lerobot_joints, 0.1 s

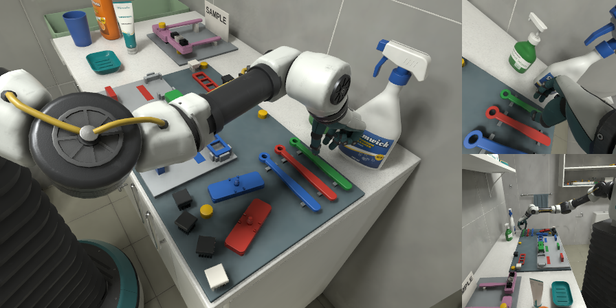R joints 15 58 67 49 -56 11, 444 -680 70, 0 1 -100, 88 -47 0, 26, tips 15 26 124, 24 67 125, 6 67 125, -10 40 66, -21 39 60. Torso joints 449. Base. Camera -44 -690 485, 64 29 -71, 45 -89 4
{"j1.pos": 14.9, "j2.pos": 57.7, "j3.pos": 67.4, "j4.pos": 48.5, "j5.pos": -55.7, "j6.pos": 10.9, "grip.pos": 27, "thumb_x.pos": 14.6, "thumb_y.pos": 26.5, "thumb_z.pos": 124.3, "index_x.pos": 24.0, "index_y.pos": 67.4, "index_z.pos": 125.4, "middle_x.pos": 6.3, "middle_y.pos": 67.4, "middle_z.pos": 125.3, "ring_x.pos": -9.8, "ring_y.pos": 40.5, "ring_z.pos": 66.2, "little_x.pos": -21.2, "little_y.pos": 39.0, "little_z.pos": 59.8, "t1.pos": 449.2, "forward.pos": 0.0, "left.pos": 0.0, "turn_left.pos": 0.0}

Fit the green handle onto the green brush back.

{"j1.pos": 15.9, "j2.pos": 56.6, "j3.pos": 65.7, "j4.pos": 47.6, "j5.pos": -55.2, "j6.pos": 9.4, "grip.pos": 27, "thumb_x.pos": 14.7, "thumb_y.pos": 26.1, "thumb_z.pos": 124.3, "index_x.pos": 24.1, "index_y.pos": 67.6, "index_z.pos": 125.4, "middle_x.pos": 6.3, "middle_y.pos": 67.4, "middle_z.pos": 124.8, "ring_x.pos": -9.8, "ring_y.pos": 40.0, "ring_z.pos": 65.4, "little_x.pos": -21.0, "little_y.pos": 39.0, "little_z.pos": 60.0, "t1.pos": 449.2, "forward.pos": 0.1, "left.pos": -0.1, "turn_left.pos": 0.0}
